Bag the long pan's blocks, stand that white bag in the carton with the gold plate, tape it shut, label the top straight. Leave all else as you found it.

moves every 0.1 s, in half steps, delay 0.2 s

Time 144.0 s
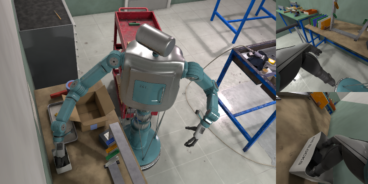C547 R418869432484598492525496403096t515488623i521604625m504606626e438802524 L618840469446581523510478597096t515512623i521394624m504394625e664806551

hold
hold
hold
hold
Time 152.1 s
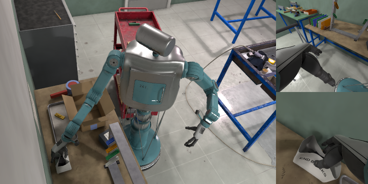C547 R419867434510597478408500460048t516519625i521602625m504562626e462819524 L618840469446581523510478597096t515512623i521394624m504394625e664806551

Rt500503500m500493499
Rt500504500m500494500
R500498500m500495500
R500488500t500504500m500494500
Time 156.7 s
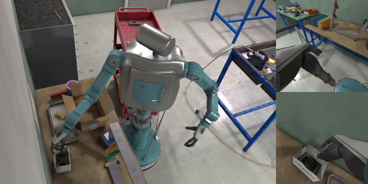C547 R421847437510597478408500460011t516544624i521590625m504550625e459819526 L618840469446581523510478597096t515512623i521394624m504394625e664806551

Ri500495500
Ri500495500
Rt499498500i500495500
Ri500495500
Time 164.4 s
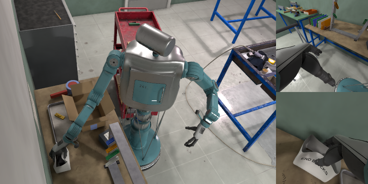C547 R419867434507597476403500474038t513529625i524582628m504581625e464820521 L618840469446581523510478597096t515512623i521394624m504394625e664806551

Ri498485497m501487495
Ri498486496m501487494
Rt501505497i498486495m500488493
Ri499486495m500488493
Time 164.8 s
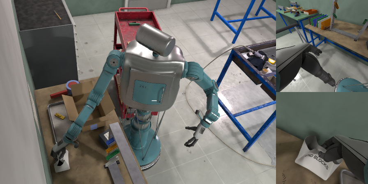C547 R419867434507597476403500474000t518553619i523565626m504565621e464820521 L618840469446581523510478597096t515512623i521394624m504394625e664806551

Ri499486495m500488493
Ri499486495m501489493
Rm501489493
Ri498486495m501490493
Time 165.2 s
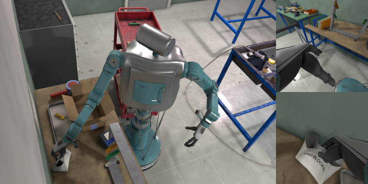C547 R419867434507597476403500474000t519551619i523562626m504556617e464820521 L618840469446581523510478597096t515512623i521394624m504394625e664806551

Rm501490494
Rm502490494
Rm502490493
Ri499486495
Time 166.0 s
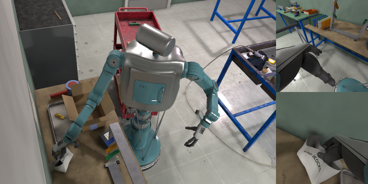C547 R419867434507597476403500474000t520548620i523560625m504549614e464820521 L618840469446581523510478597096t515512623i521394624m504394625e664806551

R500482500
R500472500
R500466500m501491493
R503458502
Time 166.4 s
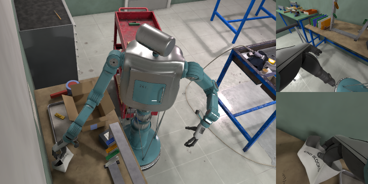C547 R419865434507597476403500474000t520547621i522560625m505546612e464820522 L618840469446581523510478597096t515512623i521394624m504394625e664806551

R505454506
R507450510
R510448513
R509458512
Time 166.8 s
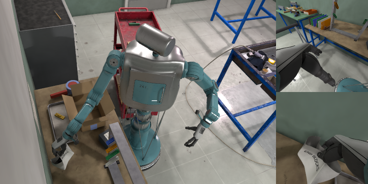C547 R420857435507597476403500474000t520547621i522560625m505543610e463820522 L618840468446581524510478597096t515512623i521394624m504394625e664806551

R506470509
R504484505
hold
hold
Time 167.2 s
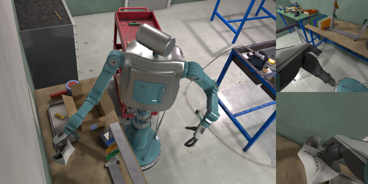C547 R421848437506597476403500474000t520547621i522560625m505543610e463820523 L618840469446581523510478597096t515512623i521394624m504394625e664806551

hold
R499490504500494500500
R501476511502488501500
R501456521502478501500e470494530
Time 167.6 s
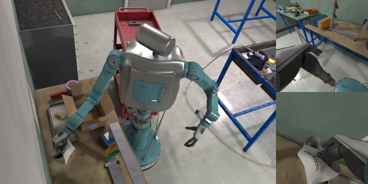C547 R422847437507597476403500474000t520547621i522560625m505543610e463820523 L618840469446581523510478597096t515512623i521394624m504394625e664806551

R504440531500468500500
R503430535499464502500
R505428536500462500500
R506434542500462500500
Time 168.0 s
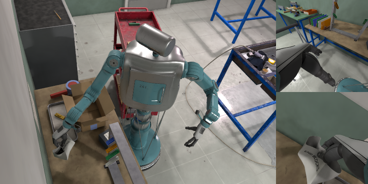C547 R422839441509597478409500460000t520547621i522560625m505543610e457819529 L618841468446581524510478597096t515512623i521394624m504394625e664806551

R508440549500462500500
R510450556500462500500
R512460560500464500500
R514470567500464500500
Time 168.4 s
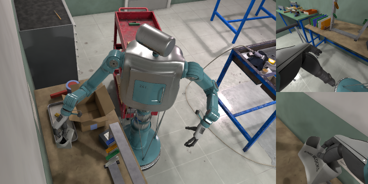C547 R424823452515597481426498433000t520547621i522560625m505543610e448814540 L618840469446581524510478597096t515512623i521394624m504394625e664806551

R518476572500462500500
R518482575500462500500
R520486576500462500500
R522492577500462500500
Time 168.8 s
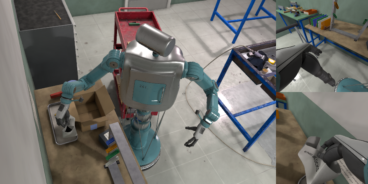C547 R428817467519597485447497415000t520547621i522560625m505542610e446813553 L618840469446581523510478597096t515512623i521394624m504394625e664806551

R523498578501464498500
R525502579501464498500
R526504581500462500500
R526508581500462500500
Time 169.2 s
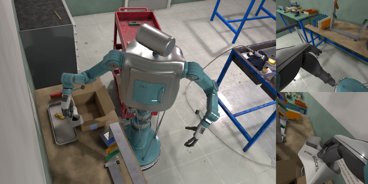C547 R432815482521597490469497405000t520547621i522560625m505542610e449813563 L618840469446581523510478597096t515512623i521394624m504394625e664806551

R523510578501462498500
R523512575501462498500e521482559
R521516574501464498500e519474565
R518520572500464500500e516466568
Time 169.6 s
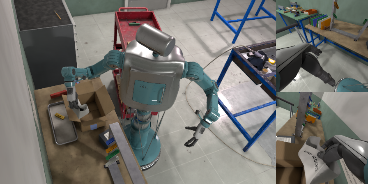C547 R438816499522597496497496400000t520547621i522560625m505542610e454812574 L618840469446581523510478597096t515512623i521394624m504394625e664806551

R516522568500462500500e516468558
R516524568502462501500e518470549
R516526568502462501500e515464549
R514526564500464500500e513468543
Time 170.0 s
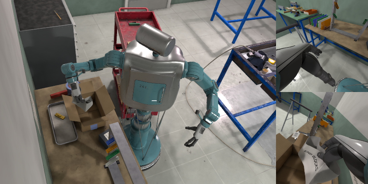C547 R442820515523597502525496403000t520547621i522560625m505542610e459806588 L618840469446581523510478597096t515512623i521394624m504394625e664806551

R512526560500462500500
R509532550500462500500
R508540539502462501500e496480515
R505546529502462501500e486472515
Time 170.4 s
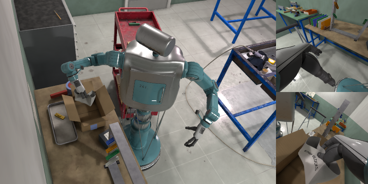C547 R445825529521598507551496414000t520547621i522560625m505542610e462800597 L618840469446581523510478597096t515512623i521394624m504394625e664806551

R503552522500464500500e485482506
R501562516499472502500
R499570512500480503500
R498572506502488501500
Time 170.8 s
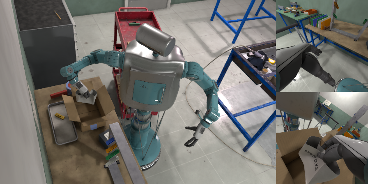C547 R446835536518598513572496431000t520547621i522560625m505542609e460796599 L618840469446581523510478597096t515512623i521394624m504394625e664806551

R499572504500492500500
R498564503500494500500
R498554503
R498544503499498502500
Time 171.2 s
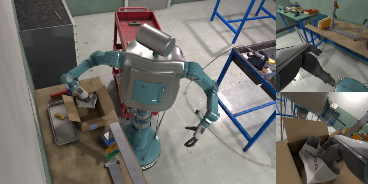C547 R446851538516598515580496439000t520547621i522560625m505542609e461799597 L618840469446581523510478597096t515512623i521394624m504394625e664806551

R499536504
R500530503
R499526502
R500516500
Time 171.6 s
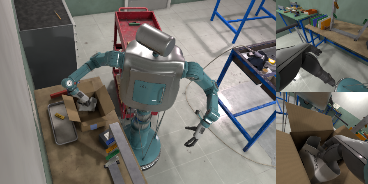C547 R445862539515598515581496441000t520547621i522560625m505542609e461802594 L618840469446581523510478597096t515512623i521394624m504394625e664806551

hold
hold
hold
Rt494479504i498505500m499528518
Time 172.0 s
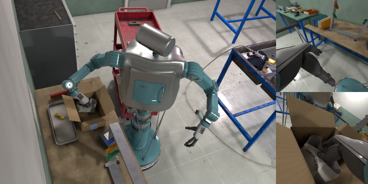C547 R445865539515598515581496441000t520547621i522560625m505542609e461803594 L618840469446581523510478597096t515512623i521394624m504394625e664806551

Rt493469504i498512500m500538519
Rt493460502i498521499m501546514
Rt498476500i500519500m500524501
Rt501486499i501516500m499511497
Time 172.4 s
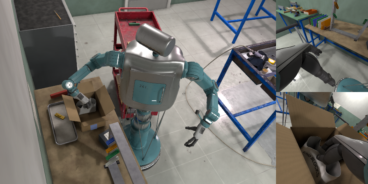C547 R445865539515598515581496441017t516532624i521564625m504563625e461803594 L618840469446581523510478597096t515512623i521394624m504394625e664806551

Rt502490500i501514500m499507498
Rt501487500i500515500m500511499
Rt500487500i500512500m500512500
Rt500492500i500509500
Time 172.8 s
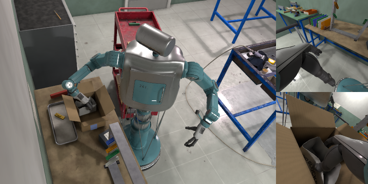C547 R445865539515598515581496441068t515506624i521587625m504589625e462803594 L618840469446581523510478597096t515512623i521394624m504394625e664806551

Ri500504500
hold
hold
hold
hold
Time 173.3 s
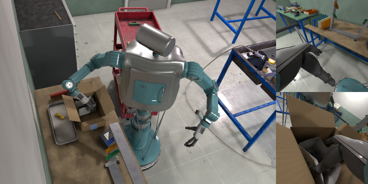C547 R445865539515598515581496441093t515493624i521601625m504601625e462803594 L618840469446581523510478597096t515512623i521394624m504394625e664806551

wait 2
R500494500
R500484500
R499472502
R499462502
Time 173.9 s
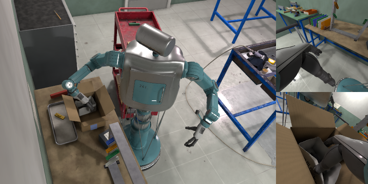C547 R445864539515598514581496441093t515493624i521601625m504601625e461803594 L618840469446581523510478597096t515512623i521394624m504394625e664806551

R498446503
R494426508499500502500
R489414511496500502500
R483410509496500502500
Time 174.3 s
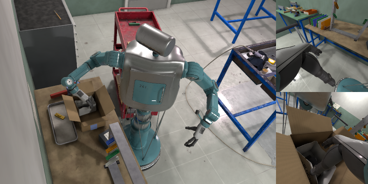C547 R445856539515598514581496441093t515493624i521601625m504601625e461800596 L618840469446581523510478597096t515512623i521394624m504394625e664806551

R466416499496498502500
R443428482496496505500
R424444467495494506500
R414456457494494508500
